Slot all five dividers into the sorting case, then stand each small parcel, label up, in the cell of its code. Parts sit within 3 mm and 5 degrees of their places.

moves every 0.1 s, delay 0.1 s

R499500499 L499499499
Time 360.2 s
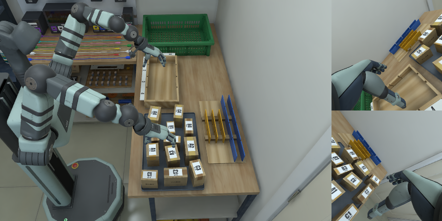C550 R499700378501600500600500508081t513490603i518589604m503590605r489590602e409635392 L490708494499600500400499493081t513510603i518411604m503411605r489410602e407654524

Re500498495
Re498495488
Re496494482
Re497495483
R498499499
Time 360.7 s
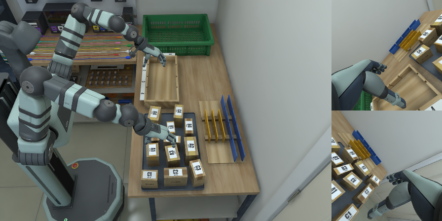C550 R499700378501600500600499508081t513490603i518589604m503590605r489590602e407633386 L490708494499600500400499493081t513510603i518411604m503411605r489410602e407654524

hold
hold
hold
hold
B500501501
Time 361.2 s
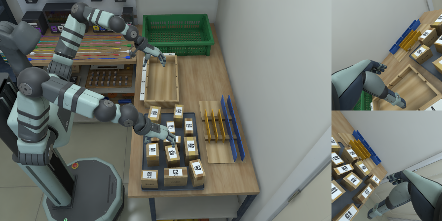C550 R499700378500600500600500507081t513490603i518589604m503590605r489590602e407633385 L490708494499600500400499493081t513510603i518411604m503411605r489410602e407654524

B503504507
B507510518
B513517532
B517525545
B521531555
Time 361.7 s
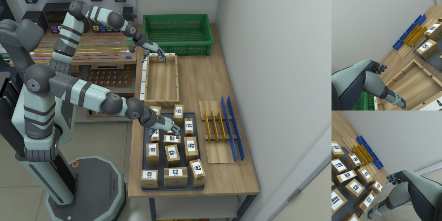C550 R505700391501600500599499514081t513490603i518589604m503590605r489590602e411633391 L488707506499600501401499487081t513510603i518411604m503411605r489410602e404654530

B524536564
B527540571
B528544577
B529545580
B529546581
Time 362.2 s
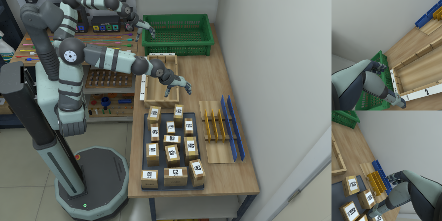C550 R518700448500600500593500538081t513490603i518589604m503590605r489590602e426633423 L474708556499600500407499463081t513510603i518411604m503411605r489410602e388654557

B528545579
B527543575
B525539569
B523534562
B519529552
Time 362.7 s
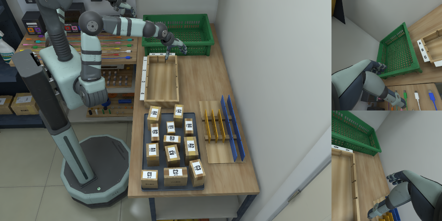C550 R515700518501600500578500563081t513490603i518589604m503590605r489590602e434633471 L442708608499600499422499438081t513510603i518411604m503411605r489410602e355654585

B515522541
B511516529
B507508516
hold
hold
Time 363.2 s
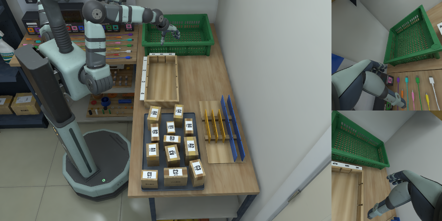C550 R510700539501600500572500570081t513490603i518589604m503590605r489590602e434633484 L428708622499600499428499431081t513510603i518411604m503411605r489410602e345654591

hold
hold
hold
hold
hold
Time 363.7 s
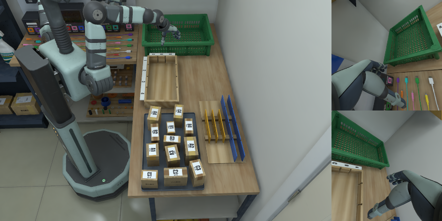C550 R510700538501600500572500570081t513490603i518589604m503590605r489590602e434633484 L429708621499600499428499431081t513510603i518411604m503411605r489410602e345654591

hold
hold
hold
Ri501500500r500493501
Rm501500500r500468497
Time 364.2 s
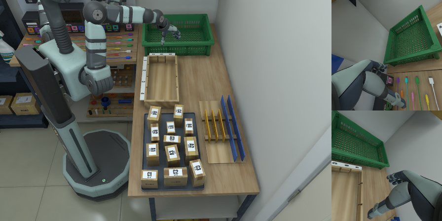C550 R510700538501600500572500570081t513490603i518589604m503590605r489590602e434633484 L429708621499600500428499431081t513510603i518411604m503411605r489410602e345654591

Ri502500500m502500500r501447476
Rr502454458
Rr502475461
Rr501494477
hold
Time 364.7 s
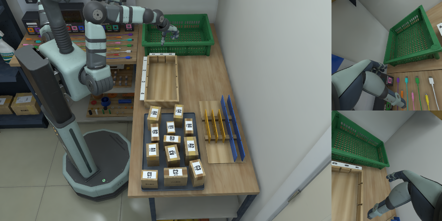C550 R510700538501600500572500570081t513490603i520589604m505590605r491534563e434633484 L429708621499600500428499431081t513510603i518411604m503411605r489410602e345654591

Rr500500495
Le502495496
Le502487488
Rr500500499 L500499498e503480481
Rr500500499 Le505478478
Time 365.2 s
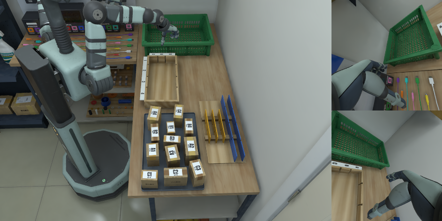C550 R510700538501600500572500570081t513489603i520589604m505590605r492534556e434633484 L429708621499600499428499431081t513510603i518411604m503411605r489410602e345652589

Le507478477
Le509479476
Le511480475
Le514482474
L500499499e516484474
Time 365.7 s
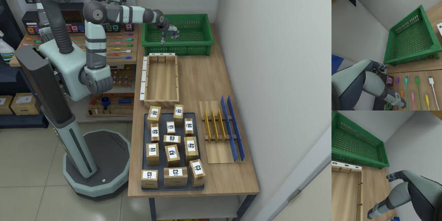C550 R510700538501600500572500570081t513489603i520589604m505590605r492534556e434633484 L429708621499600499428499431081t513510603i518411604m503411605r489410602e349641576

Le518485475
Le520487475
Le523489475
Le525492476
Le526494477
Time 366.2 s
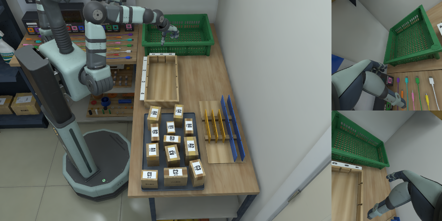C550 R510700538501600500572500570081t513489603i520589604m505590605r492534556e434633484 L429708621499600499428499431081t513510603i518411604m503411605r489410602e358633563

Le528496479
Le530499480
Le530501482
Le531504483
Le532506485
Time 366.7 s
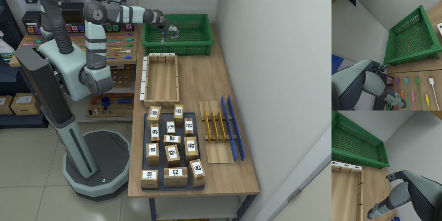C550 R510700538501600500572500570081t513489603i520589604m505590605r492534556e434633484 L429708621499600499428499431081t513510603i518411604m503411605r489410602e372631551

Le532509487
Le532511489
R501499497t500503501i500495501m500497500 L497501499e527511492
R506499492500502500500t500506501i500491501m500494500 L492503500500498500500e515506496
R514499483500504500500t500509501i500489501m500491500 L483506502500495500500e504502498
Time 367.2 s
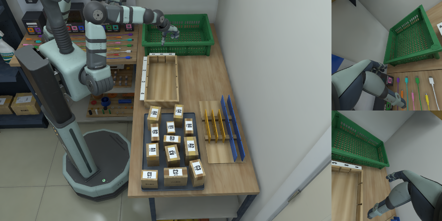C550 R511700537500600500572500569081t513492604i520584605m505587605r492534556e435633484 L428708621499600499429499430081t513510603i518411604m503411605r489410602e388636544

R524499470501506499500t500510501i500489500m500489500 L471512504500491500500
R534500459501508499500t500511500i500489500m500489500 L460516505501487500500
R540500452501510499500t500511500i500489500m500489500 L453519505501485500500
R543500450501511499500t500510500i500489500m500489500 L450521504500484500500
R543499449501511499500t500510500i500489500m500488500 L448521502500483499500
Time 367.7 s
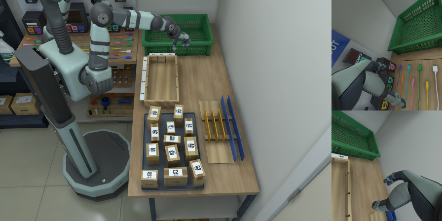C550 R529700517502600502582498557049t513508605i520567606m505571605r492534556e445632477 L408717624500600500446499416081t513510603i518411604m503411605r489410602e387635544

R543499449500511499500t500511500i500489500m500488500 L448520501500484500500
R543499449500512498500t500510500i500494500m500488500 L451519499500485500500
R543502450500512498500t500510500i500494500m500495500 L459516498500488500500
R543510450501511498500t500506500i500496500m500495500 L471511498500492500500
R544521449501511499500t500504500m500496500 L483506499500495500500
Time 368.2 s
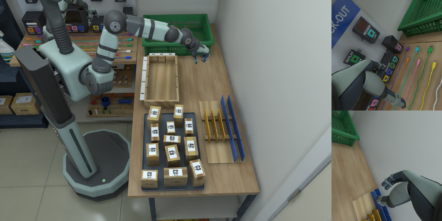C550 R550701493504600502591496541024t513520605i520556606m505557605r492534556e456634471 L387725624500600500466500406081t513510603i518411604m503411605r489410602e383634546

R544535449501511499500t500503499i500498499m500498499 L493502499
R543546450500511498500t501513497i499493498m500494498r500500498
R543552450500511498500t500502500i501500500m500499500r500501500
R543552450500511498500t500506498i500497499m500497499r500500499 L499500500
R542552450500511498500t499496501i501503501m500502501r500500501
